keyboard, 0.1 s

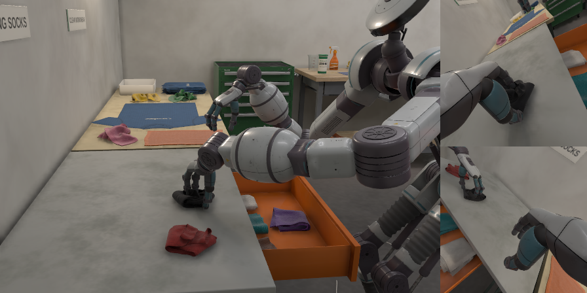R 13 440 1673, -12 99 -7, -83 -14 -53, 65, tips 21 15 153, 30 101 154, 6 101 155. L -63 563 1241, -7 99 13, 51 14 -85, 67, tips 21 -15 153, 30 -102 154, 5 -102 155. Base. Camera 1394, 0 30 95, 100 -1 0

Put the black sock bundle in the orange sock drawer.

R> x1 L> d3 w2 q2 x1
